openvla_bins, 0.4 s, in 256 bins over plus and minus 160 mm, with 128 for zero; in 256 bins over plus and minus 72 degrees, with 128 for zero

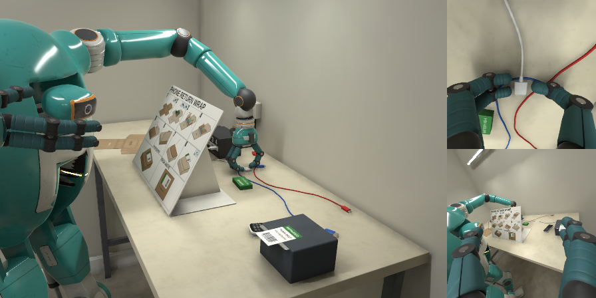R -238 -51 562, 53 -18 83, 79 44 -42, 126, tips 0 -75 146, 12 74 147, -12 74 147. L 74 68 1334, 3 96 28, 86 -17 48, 28, tips 0 23 129, 12 -22 131, -12 -22 130. Base. Camera 497, 1 -95 -32

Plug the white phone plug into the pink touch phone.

128 128 128 128 128 128 255 128 128 128 128 128 128 128 128 128 128 129 127 128 128 128 35 128 124 128 128 132 128 128 132 128 128 128 128
